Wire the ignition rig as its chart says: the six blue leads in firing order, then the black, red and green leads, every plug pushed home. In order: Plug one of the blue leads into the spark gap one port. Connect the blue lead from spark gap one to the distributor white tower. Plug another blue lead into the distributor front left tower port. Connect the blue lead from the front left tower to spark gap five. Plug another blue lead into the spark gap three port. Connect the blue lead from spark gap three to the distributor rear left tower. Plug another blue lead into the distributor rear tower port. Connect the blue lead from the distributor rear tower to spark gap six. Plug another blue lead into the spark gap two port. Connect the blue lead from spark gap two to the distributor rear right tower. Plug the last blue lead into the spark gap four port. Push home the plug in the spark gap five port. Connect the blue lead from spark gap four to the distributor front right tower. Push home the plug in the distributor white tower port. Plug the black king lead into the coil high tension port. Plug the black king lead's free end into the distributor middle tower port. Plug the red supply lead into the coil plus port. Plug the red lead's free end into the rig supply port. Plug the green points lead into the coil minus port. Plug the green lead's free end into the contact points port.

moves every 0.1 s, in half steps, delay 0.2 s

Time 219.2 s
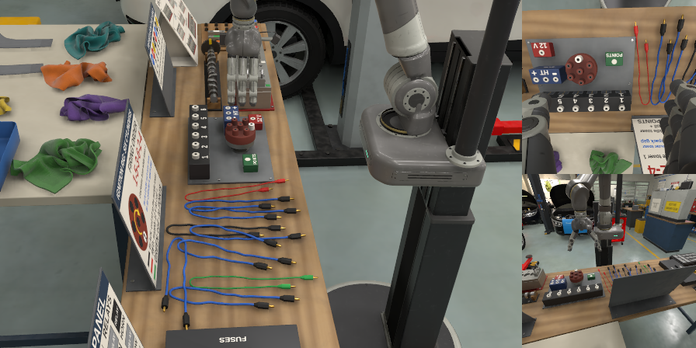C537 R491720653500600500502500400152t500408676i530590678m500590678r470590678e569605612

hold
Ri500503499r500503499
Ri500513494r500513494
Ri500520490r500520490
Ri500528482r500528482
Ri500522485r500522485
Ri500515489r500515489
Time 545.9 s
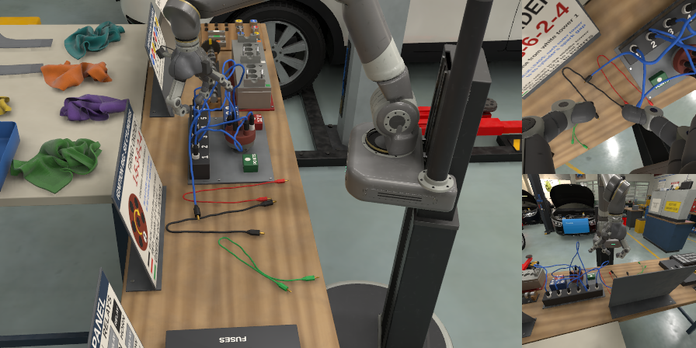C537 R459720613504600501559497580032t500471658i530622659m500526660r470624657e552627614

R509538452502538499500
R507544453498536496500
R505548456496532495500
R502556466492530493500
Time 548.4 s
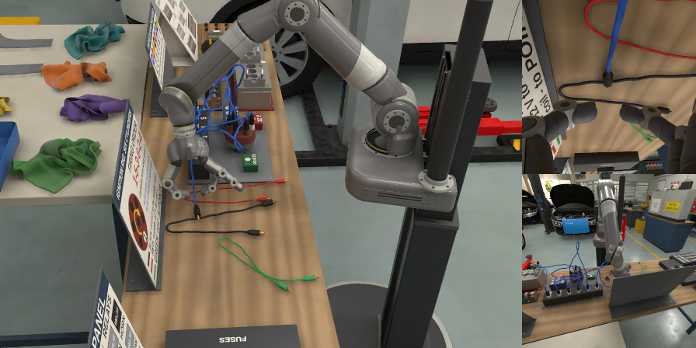C537 R462778591516592466597491522027t500473657i530619662m500523659r470623658e524647616

R502534505i500503497
R501522506501500502500
R500512504i500505496
R498506501i500503497
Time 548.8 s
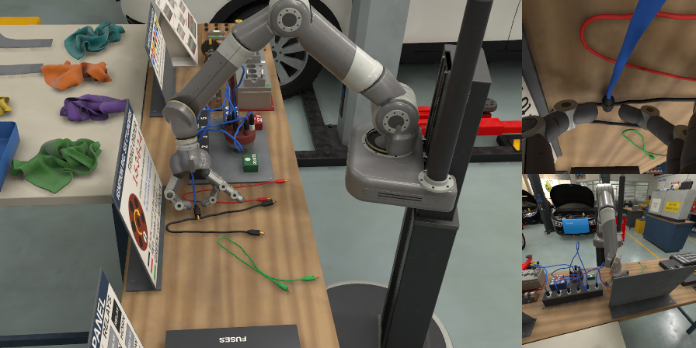C537 R462788592515593467597493523026t500474657i530620661m500523660r470624658e520652618

R498502501i500506494
hold
Ri500505496
Ri500508493
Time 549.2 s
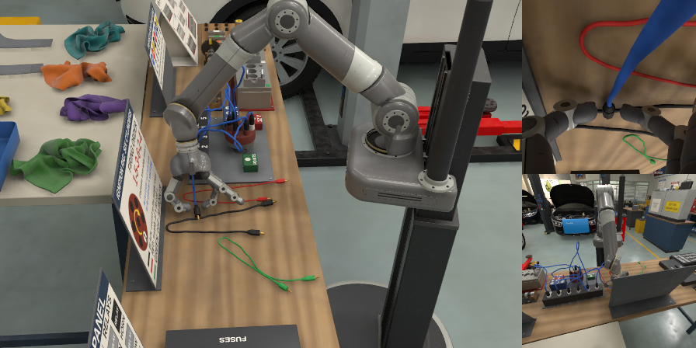C537 R462790593514593467597493523027t500473658i530619662m500524660r470625657e519653618

Rt500505500i500506495m500495500
hold
Rt500505500m500495500
Rt500504500m500495500
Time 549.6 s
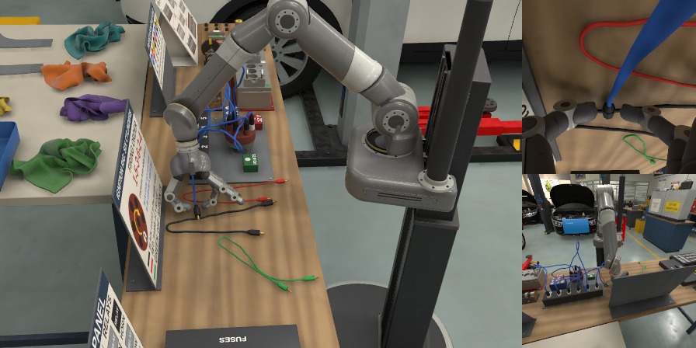C537 R462790593514593467597493523027t500474658i530624657m500523660r470625657e519653618

Rm500495500
Rt500503500m500495500
Rt500504500m500495500
Rt500504500m500495500
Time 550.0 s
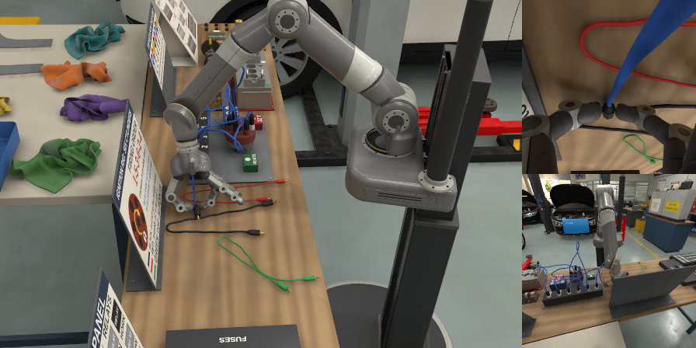C537 R462790593514593467597493523015t500479658i530625657m500517660r470625657e519653618

Rt500502499i500499500m500496498
Rt500507495i500496503m500487491r500497503
Rt500512492i500493506m500479485r500493506
Rt500514491i500492506m500476484r500491507
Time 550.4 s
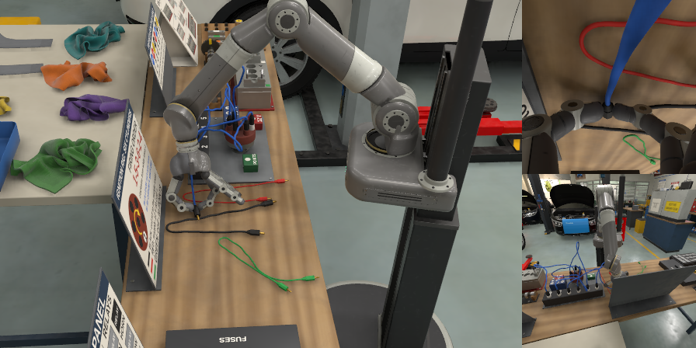C537 R462790593514593467597494523010t500481659i530624657m500514661r470625657e519653618

R500498500t500516490i500492506m500475483r500492506
R502492499i500492506m500474483r500492506
R501486497i500492505r500492505
R500482496t500516491i500492505r500492505
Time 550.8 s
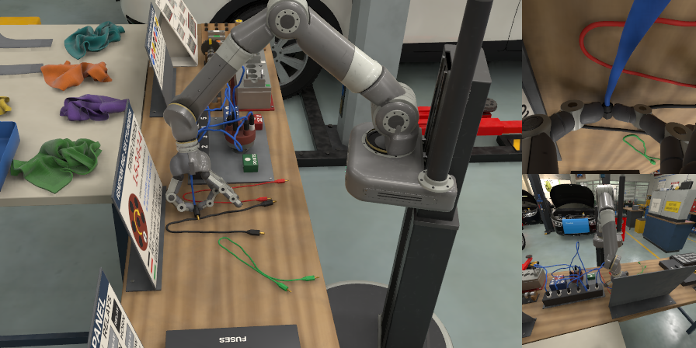C537 R462790593514593467597494523009t500481658i530616664m500514660r470616664e519653618

R500478496i500492505r500492505
R501478497i500492505r500492505
R501482497t500516490i500492505r500492505
Ri500491504r500493504
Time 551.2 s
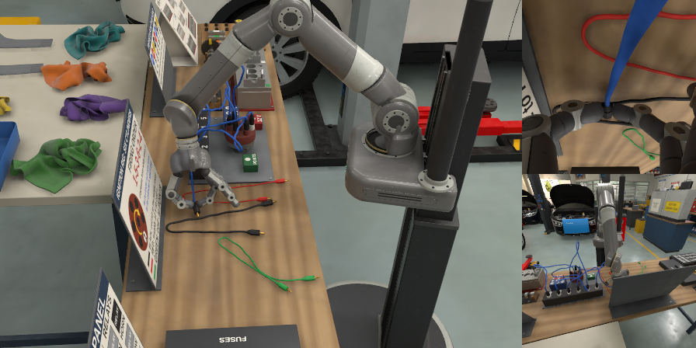C537 R462786592514593467597494523009t500481658i530607670m500514661r470607670e521651617

hold
Ri500495502
hold
R500492500500498500500
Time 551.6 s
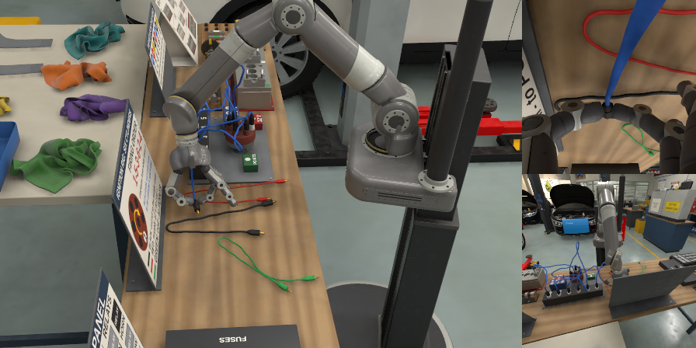C537 R462784592514593467597494523009t500481658i530597675m500514661r470599675e522649617

R500482500
R502462499503496503500
R502438499506494504500
R502418499509494505500
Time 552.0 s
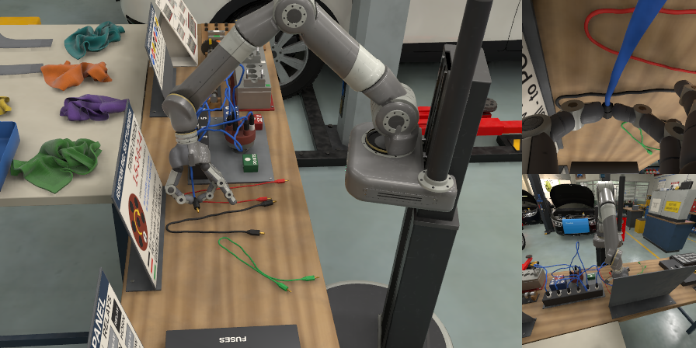C537 R462781592514593467597494524009t500481658i530595676m500514661r470598675e523649617

R503410501509492505500
R500408511509488505500
R496406521509484505500
R493406534511478504500e538472507
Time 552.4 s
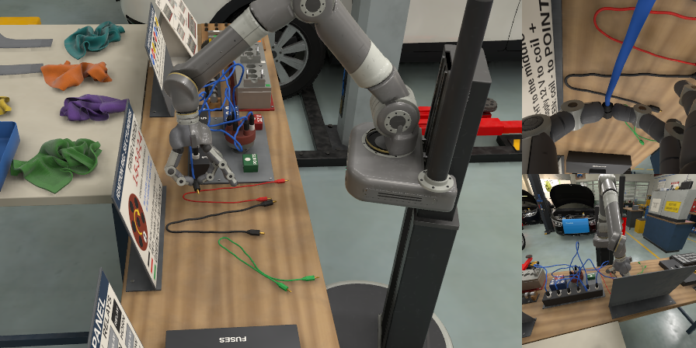C537 R462763592511596474595497529009t500481658i530595676m500514661r470598675e532639613

R490406546511474506500e534478511
R489406553510474507500
R488406556510472507500
R488410556510472507500
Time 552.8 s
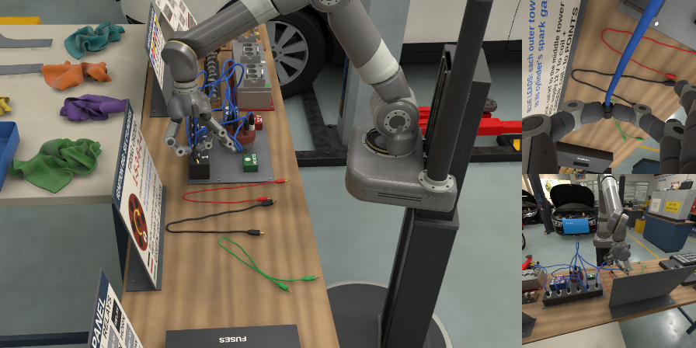C537 R460742601510598483589499545009t500481658i530595676m500514661r470598675e542633614

R489416558510472507500
R489428560510470507500
R489444560510470507500
R488458562508470507500
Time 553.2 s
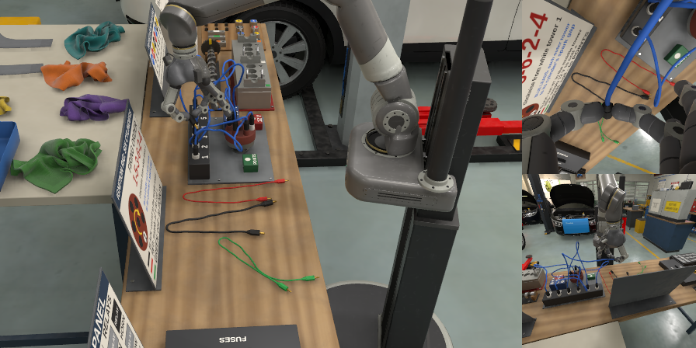C537 R458723613506599492578500563009t500481658i530595676m500514661r470598675e548629615

R489466564508468507500
R492470565508468507500
R491470563506468508500
R491470563506470508500
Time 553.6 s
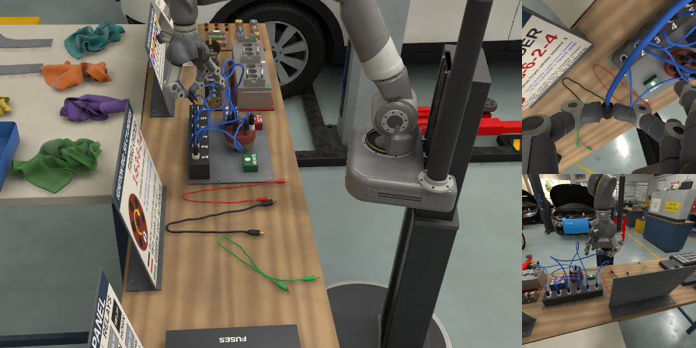C537 R455714627502600499560500580009t500481658i530595676m500514661r470598675e551628618

R491470563507470510500
R493470562505470511500
R496472565505470511500
R503478565505470511500
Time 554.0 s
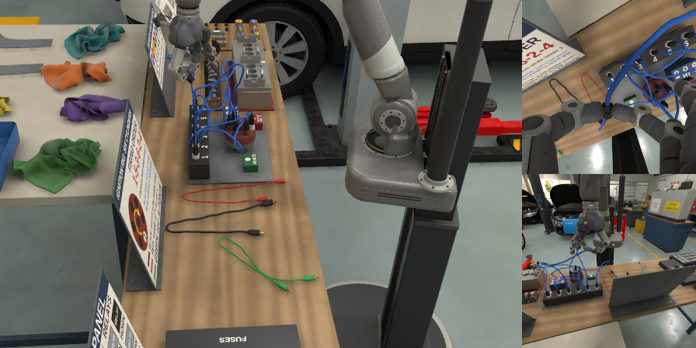C537 R453707641494600502540500592009t500481658i530595676m500514661r470598675e553627621

R513488562503470512500
R523494562503470512500
R530498563502470514500
R534504561499470513500
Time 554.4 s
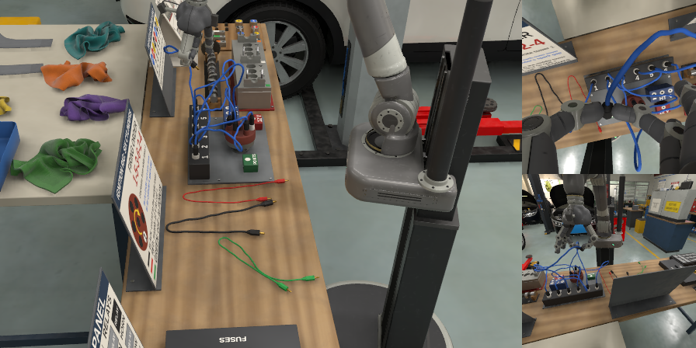C537 R454704655486599502517500599009t500481658i530595676m500514661r470598675e557625624

R535504563499470513500
R533504564499472513500
R533504564499472513500
R535504563499470513500
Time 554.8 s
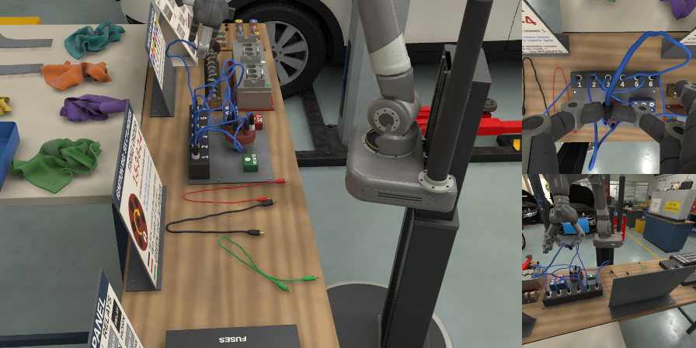C537 R461704669475597498493500600009t500481658i530595676m500514661r470598675e565623627

R537506562498470514500
R539508557496472515500
R546514549496472515500
R557522538494472516500
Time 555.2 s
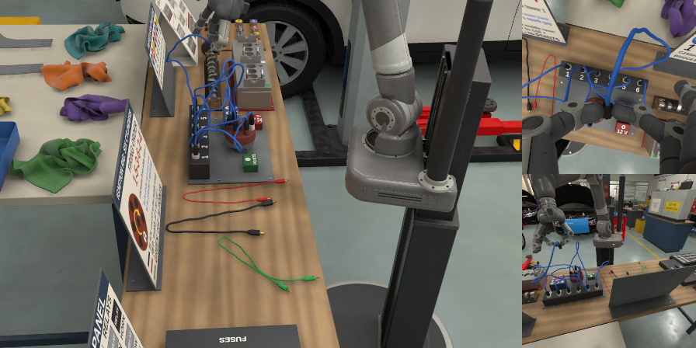C537 R469705683467594490471500596009t500481658i530595676m500514661r470598675e569622631

R567528531490474517500
R572532525490474517500
R575536521488474518500
R573536520488474516500
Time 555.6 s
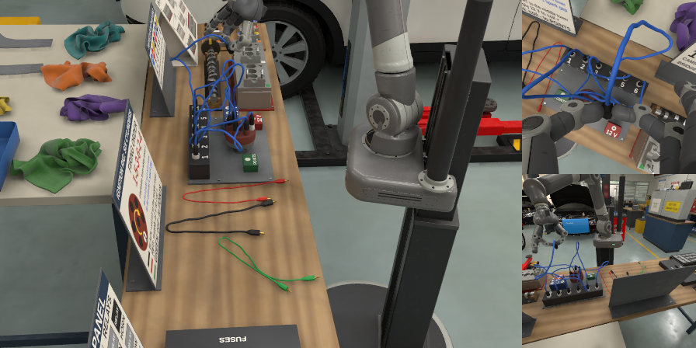C537 R482710691458588477452500588009t500481658i530595676m500514661r470598675e573622635

R573538522488474516500
R569544517486474517500
R561554510485474515500e506524567
R549564502484476514500
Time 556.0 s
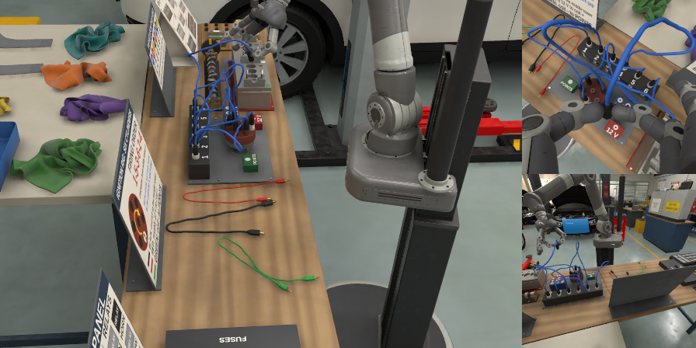C537 R498718695453579461436499577009t500481658i530595676m500514661r470598675e576624642

R538572496482476513500
R522576490482478513500
R504576485483480510500
R487570480485486507500
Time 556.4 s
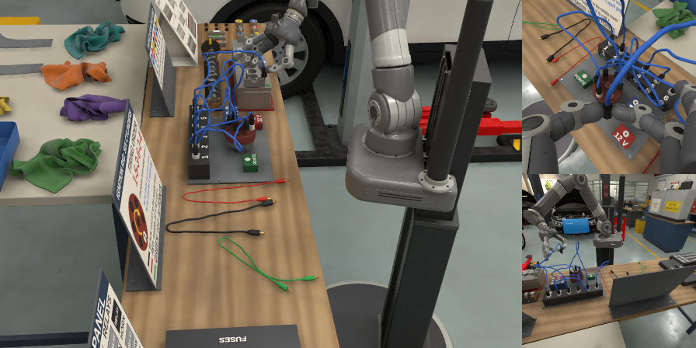C537 R508732694453568443423500564009t500481658i530595676m500514661r470598675e577630657

R470564476488492503500
R461552476494496501500
R461540476497498499500
R463530477
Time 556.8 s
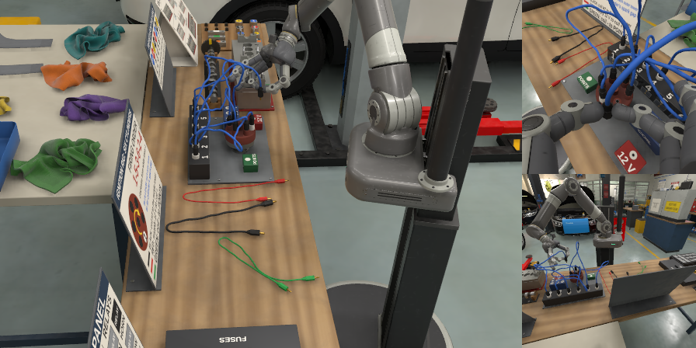C537 R504747690457559432417503556009t500481658i530595676m500514661r470598675e572641671

R469526479
R473520484
R478516486
R484512489
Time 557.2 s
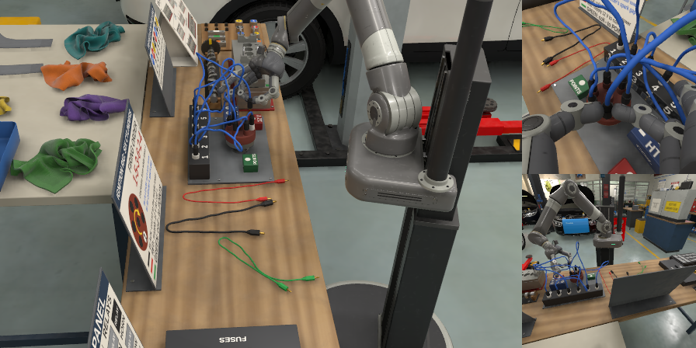C537 R496754685457559431417504555009t500481658i530595676m500514661r470598675e567645674

R490508493
hold
hold
R500498500
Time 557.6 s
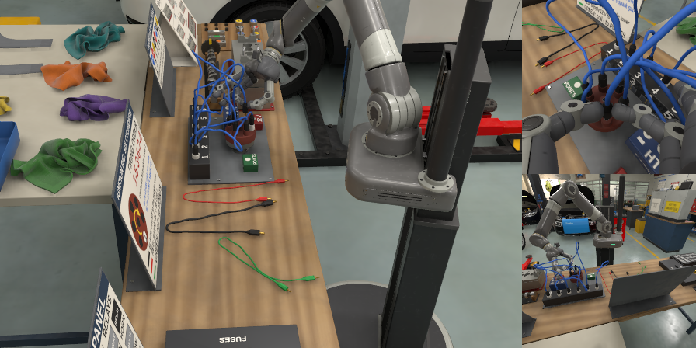C537 R493756683457559431417504555009t500481658i530595676m500514661r470598675e564646674

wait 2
R501506497500506500500
R501510497500510500500
R502512499500508500500
R503510501
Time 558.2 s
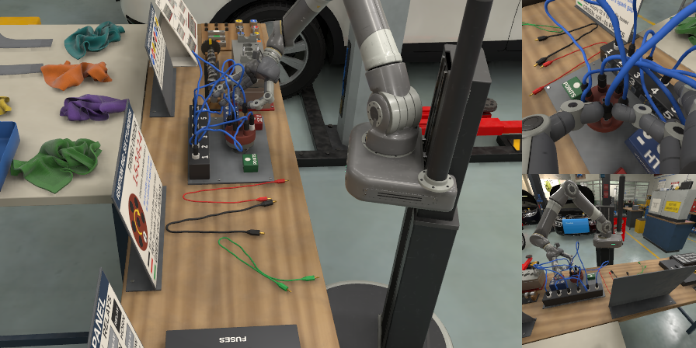C537 R493757683456559432418504557009t500481658i530595676m500514661r470598675e565646674

R500510500
R500510500
R500510500
R500508500
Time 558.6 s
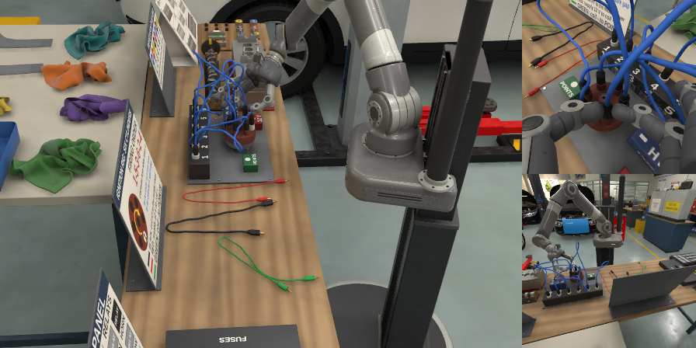C537 R493759683453559434420504560009t500481658i530595676m500514661r470598675e565646674

R500506500
hold
R500504500
hold
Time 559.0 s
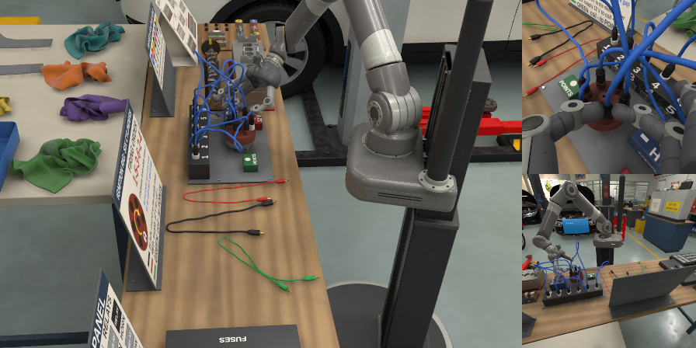C537 R493761683453559434420504560009t500481658i530595676m500514661r470598675e564647675

R500504500
R498510501
R498514501
R498516501
R498520501
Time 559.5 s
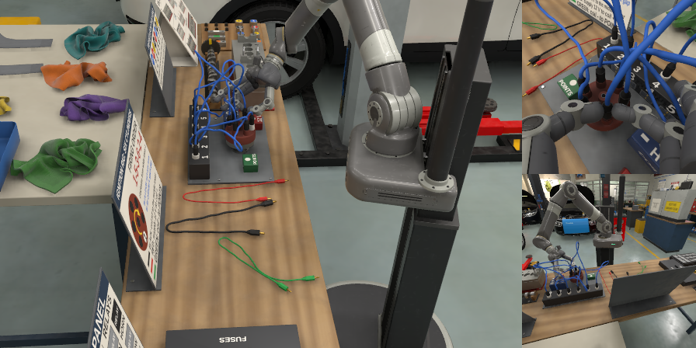C537 R493761683453559434420504560009t500481658i530595676m500514661r470598675e564647675

R498524501
R500526500
R499520498
hold
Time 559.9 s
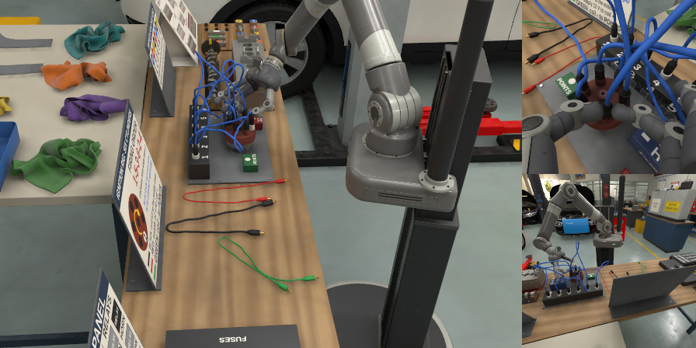C537 R493763683453558434420504560009t500481658i530595676m500513660r470598675e564648677

R498516501
R498510501
R500506500
R500504500
hold
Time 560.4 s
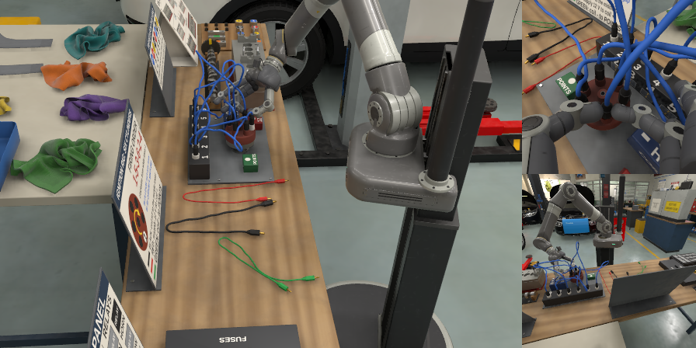C537 R493763683453559434420503560009t500480658i530595676m500513660r470598675e564648676

hold
Rt500515491i500503499m500477486r500502499
Rt500506496i500513493m500491493r500512493
Rt500495499i500521488m500507499r500516490
Rt500491500i500526483m500514500r500523484
R498502501t500489501m500516501r500522483
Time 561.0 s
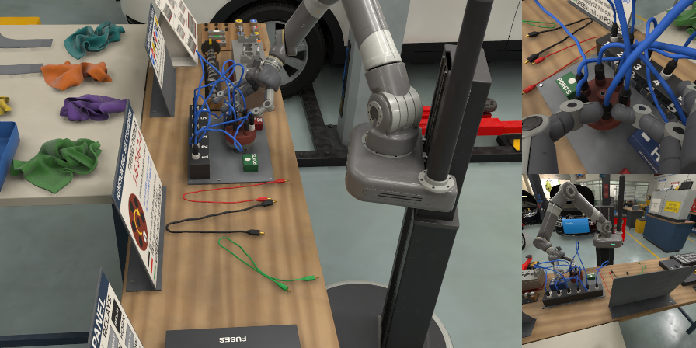C537 R493763683453559434420503560009t500480658i530601673m500513660r470603673e564648676

Rt500492501m500511502r500519484
Rt500497500m500503500r500513488
Rt500498500r500508492
Rt500498501i500501499m500499500
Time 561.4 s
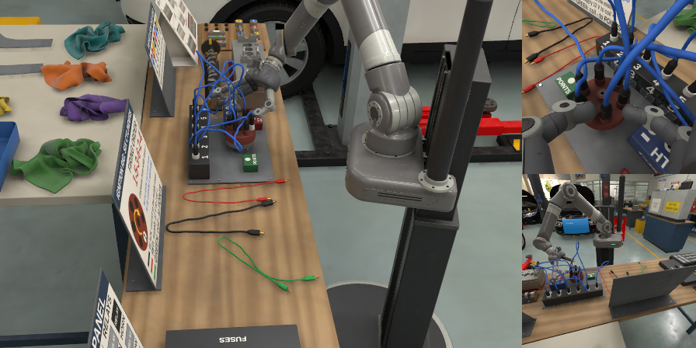C537 R493763683454559434420503559032t500472658i530624658m500528660r470626656e564648676

Rr500503497
R500498500r500501498
R503494501t500499501r500500499
R507488506r500500499
R513480514i500502498r500501500
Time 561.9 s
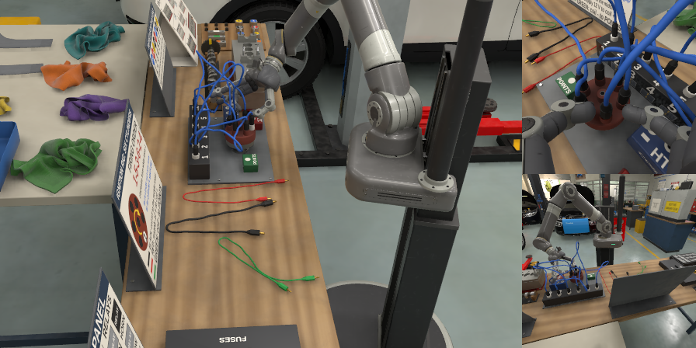C537 R493763683454559434419503559033t500471658i530623658m500527660r470629653e564648676

R521472521t500501500r500502499
R532466527
R543456531
R551448532r500501499
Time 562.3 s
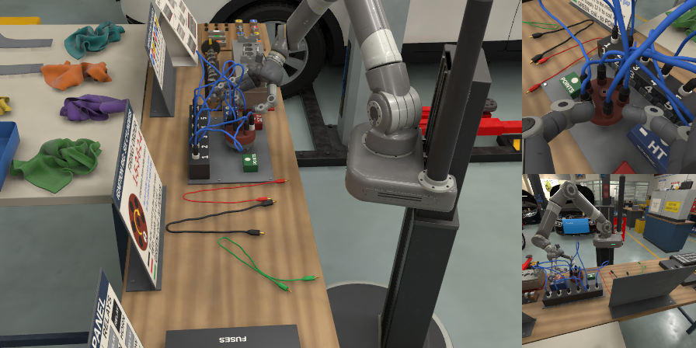C537 R495759685454559434420503559033t500470658i530623659m500527660r470627655e566646675

R557440529
R558436527
R551444525r500506494
R538460522r500509491
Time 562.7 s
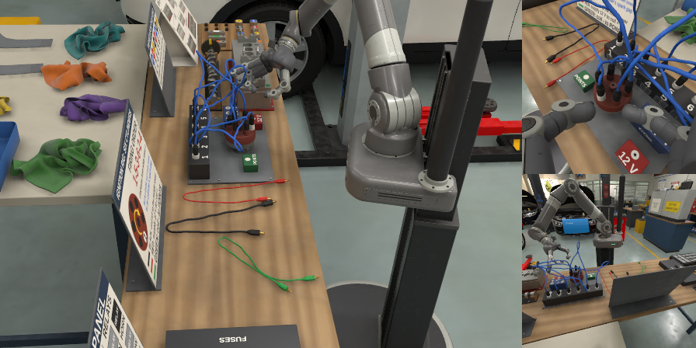C537 R506748691454559434419503559032t500471658i530623659m500527660r470621660e573641672

R525476517r500513488
R513488514r500517485
hold
Rr500519484
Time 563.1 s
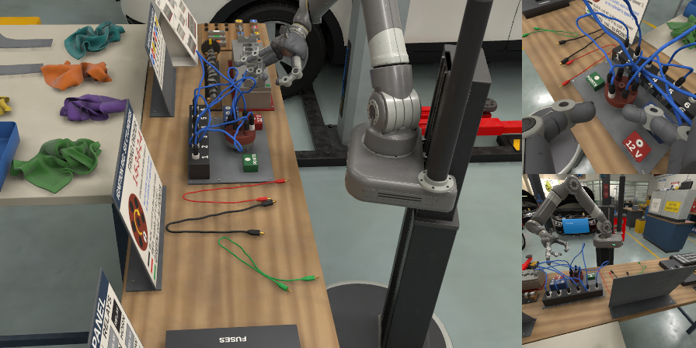C537 R513739693456558432418504557032t500471658i530623659m500527660r470614665e577638670

Rr500519483
Rr500509493
Ri500494505r500486509
Ri500487510
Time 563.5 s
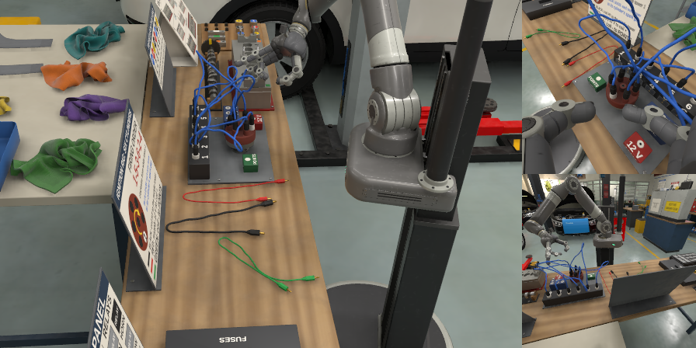C537 R513739693457558431417505556032t500471658i530623659m500527660r470618663e577639670

Ri500490508r500485509
Ri500495504r500490505
hold
Ri500500499
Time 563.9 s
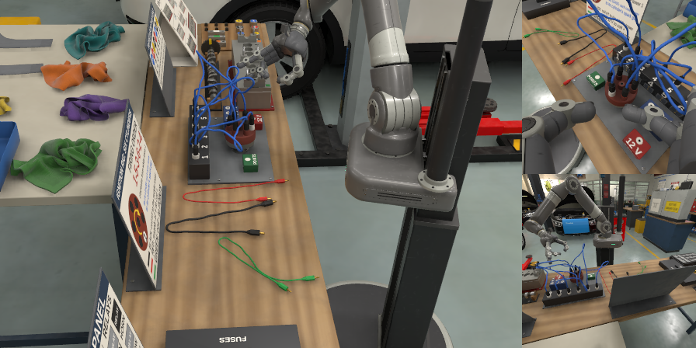C537 R514739695455558432418504558032t500471658i530610669m500527660r470602672e577638670

Ri500499501r500496501
Ri500496502r500496501
Ri500492504r500496501
R499500498i500494503r500496501
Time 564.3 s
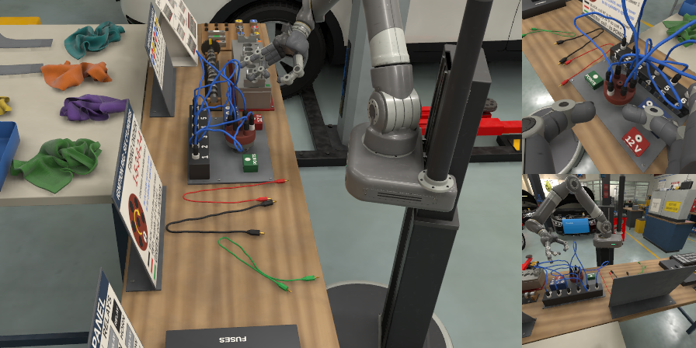C537 R514739695454559434420504559032t500471658i530609669m500527660r470593677e578638669

Ri500493503r500496501
Ri500493503r500496501
Ri500493503r500496500
Ri500493503r500496500
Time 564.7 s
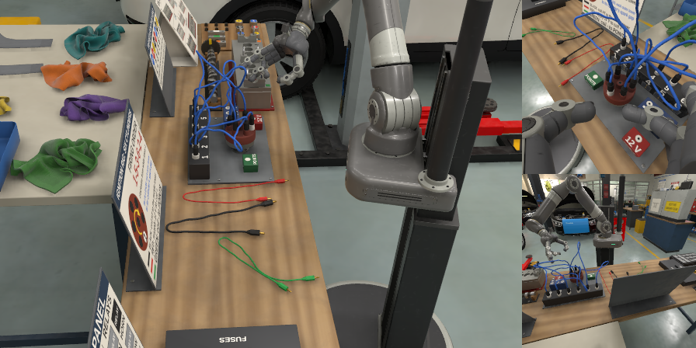C537 R514739695453559434420503560032t500471658i530602673m500527660r470588678e578637669

Ri500493502r500496500
Ri500494502r500495501
Ri500495501r500494501
Ri500494501r500494500
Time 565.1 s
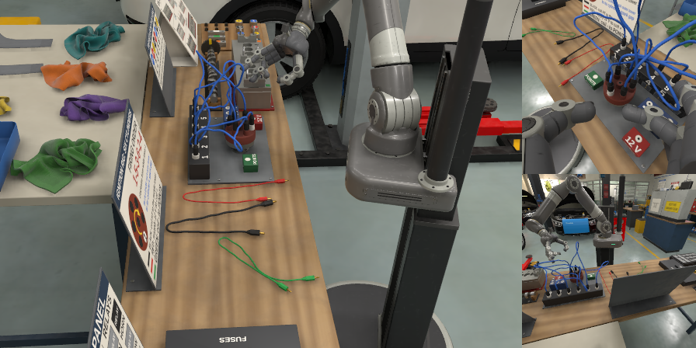C537 R514739695453559434420504560032t500471658i530594676m500527660r470583678e578637669

R500502496500504500500
R499504492502512499500i500494501r500496500
R497508484505522498500i500494501r500495500
R496512476507530497500t500500498i500494501r500494500
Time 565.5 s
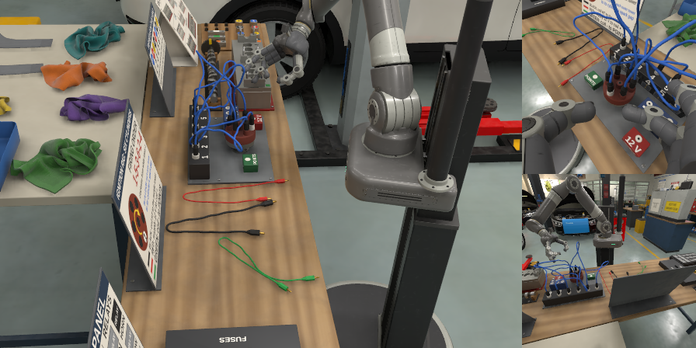C537 R514739695453559434420504560032t500471658i530586678m500527660r470576679e578637669

R495514469508534494500i500494501r500495500
R496516471507536492500i500495500r500495499
R496516471507538492500i500495500r500496499
R495514469507538492500i500496500
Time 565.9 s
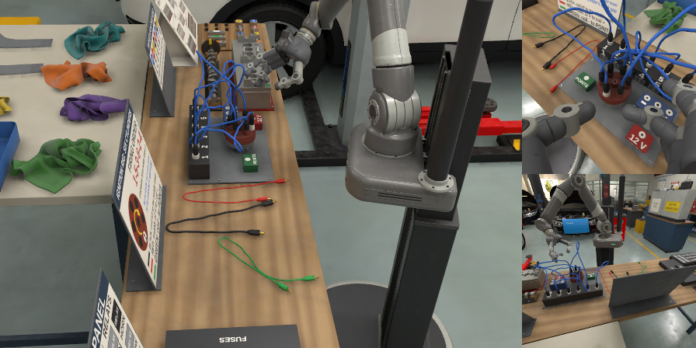C537 R513742690442563448435503576032t500471659i530579679m500527660r470571679e579631659

R492514468507538492500i500495500r500499500
R493516470506538493500i500495500
R491516471505536491500i500495500
R491518471505534491500i500495499
